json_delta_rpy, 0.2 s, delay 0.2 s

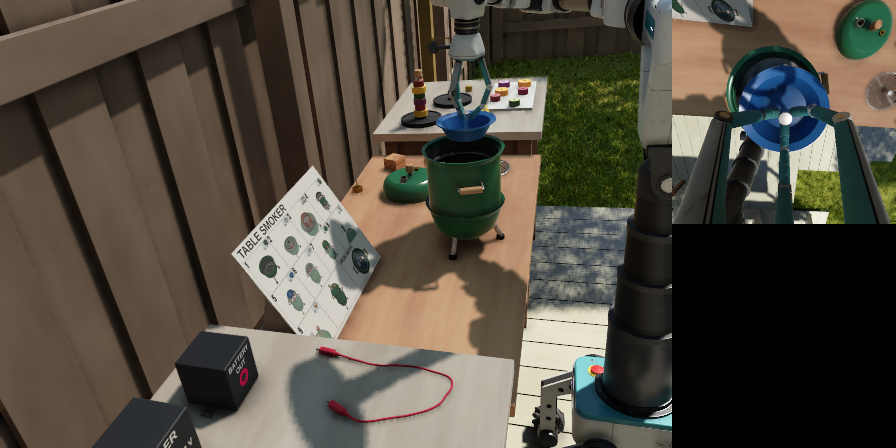R 433 -188 1080, 5 0 -100, -45 -89 -2, 15, tips 0 -13 198, 13 8 199, -12 8 199. Base. Camera 224 1245 1578, 34 -81 -47, -94 -32 -14

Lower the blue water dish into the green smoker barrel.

{"arm": {"position": {"x": -0.2, "y": -0.3, "z": 0.0}, "grip": 0.16}}
